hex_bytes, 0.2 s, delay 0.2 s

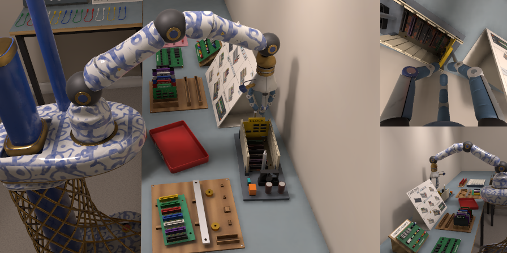R 227 844 1143, -1 100 0, -1 0 100, 20, tips 0 -18 146, 15 9 147, -15 9 146. Base. Camera 1003, -2 63 78, 100 3 0

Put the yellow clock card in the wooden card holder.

7FB8037FE7FA7F4801DC7800800800800800800800800800800800800
